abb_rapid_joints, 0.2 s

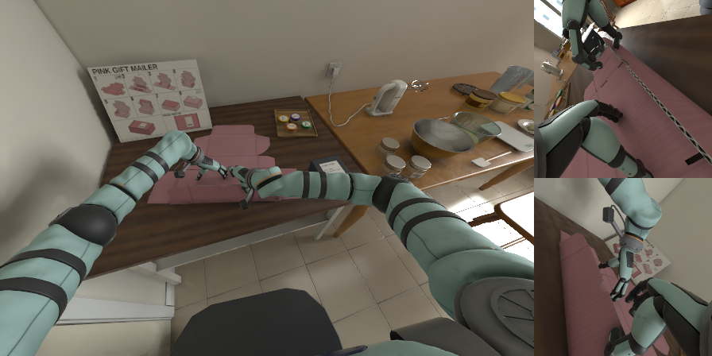R joints 60 37 -67 103 32 -61 78, 532 -1 70, 25 15 -96, 82 49 29, 29, tips 12 11 90, 13 68 91, 5 37 63. L joints 65 25 -44 53 96 -81 -39, 610 100 24, 11 20 -97, -6 98 20, 81, tips 13 11 103, 18 -89 104, 3 -90 105. Torso joints 215. Base. Head -11 43. Camera 153 -16 580, 60 -14 -79, -19 -98 3
T_ROB_R: MoveAbsJ [60.2,37.4,-67.2,103.4,32.2,-61.5,77.7], vmax, fine, tool0;
T_ROB_R: g_MoveTo 28.6;
T_ROB_R: Set_thumb [11.7,11.3,90.3];
T_ROB_R: Set_index [13.2,68.0,91.1];
T_ROB_R: Set_middle [5.3,36.9,62.5];
T_ROB_L: MoveAbsJ [65.4,24.7,-43.8,52.6,96.1,-81.2,-39.0], vmax, fine, tool0;
T_ROB_L: g_MoveTo 80.6;
T_ROB_L: Set_thumb [12.7,10.7,103.2];
T_ROB_L: Set_index [17.7,-88.9,103.7];
T_ROB_L: Set_middle [3.5,-90.0,104.9];
Set_torso [215.0];
Set_base [0.0,0.0,0.0];
Set_head [-11.0,43.4];

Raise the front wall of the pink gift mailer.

T_ROB_R: MoveAbsJ [57.8,40.2,-65.7,113.1,33.4,-69.1,81.1], vmax, fine, tool0;
T_ROB_R: g_MoveTo 29.0;
T_ROB_R: Set_thumb [11.4,11.3,90.0];
T_ROB_R: Set_index [13.2,68.0,91.5];
T_ROB_R: Set_middle [5.3,36.9,61.8];
T_ROB_L: MoveAbsJ [66.0,23.6,-45.1,50.1,95.2,-82.0,-39.1], vmax, fine, tool0;
T_ROB_L: Set_thumb [12.7,10.3,103.3];
T_ROB_L: Set_middle [8.2,-87.0,107.1];
Set_base [-0.1,0.1,0.0];
Set_head [-10.8,43.4];
